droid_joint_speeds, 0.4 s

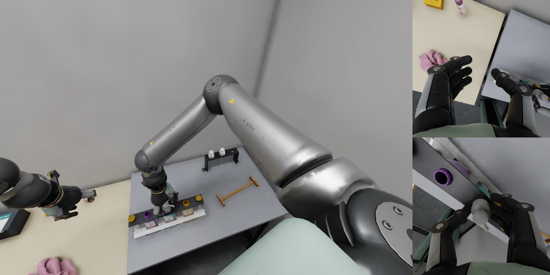R joints 100 9 -129 99 -52 4 -126, 476 -53 996, -1 -1 -100, 56 -83 0, 35, tips 0 -28 145, 23 25 147, 0 26 147, -23 26 147. L joints 111 40 -124 112 -57 -12 -111, 579 206 1117, 35 -2 -94, 1 -100 3, 35, tips 0 28 144, 23 -25 147, 0 -25 146, -23 -25 146. Torso joints 925. Base. Camera 129 -43 1660, 64 -39 -66, -52 -86 0

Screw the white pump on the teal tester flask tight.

[0.00, 0.00, 0.00, -0.02, 0.00, 0.02, -0.02, 0.87, 0.000, 0.023, -0.007, 0.000, -0.006, -0.001, 0.000, -0.013, -0.002, 0.000, -0.009, -0.003, 0.00, 0.00, 0.00, 0.00, 0.00, 0.00, 0.00, 0.72, 0.000, 0.000, 0.000, 0.000, 0.000, 0.000, 0.000, 0.000, 0.000, 0.000, 0.000, 0.000, 0.000, 0.000, 0.000, 0.000]
